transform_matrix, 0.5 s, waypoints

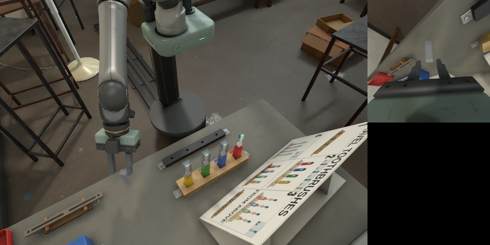R 640 -485 85, 40 -30 -87, 59 81 0, 40. Camera 1018 -452 688, -56 27 -78, 50 87 -6
matrix: -0.701 0.591 0.399 0.640 0.512 0.807 -0.295 -0.485 -0.496 -0.003 -0.868 0.085; gripper: 0.040

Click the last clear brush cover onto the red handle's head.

matrix: -0.692 0.600 0.402 0.640 0.517 0.800 -0.304 -0.484 -0.504 -0.003 -0.864 0.054
